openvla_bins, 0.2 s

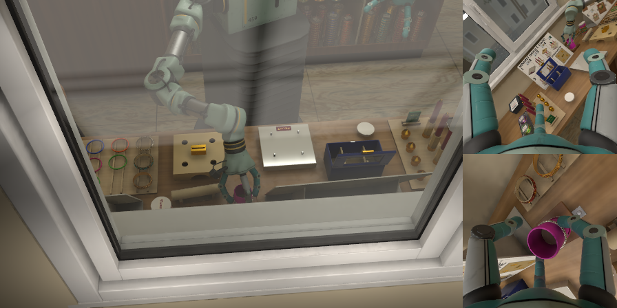R 38 126 1434, 18 92 35, -25 -30 92, 65, tips 0 -40 147, 36 20 147, -36 20 147. L 496 -433 1536, -47 74 -48, -86 -27 43, 142, tips 0 82 147, 71 -41 147, -71 -41 147. Base. Camera 1294, -2 -62 -78

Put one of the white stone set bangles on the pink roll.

129 140 143 128 128 128 90 128 128 128 128 128 128 129 128 128 128 128 128 128 128 128 255 128 128 128 128 128 128 128 128 128 128 128 128
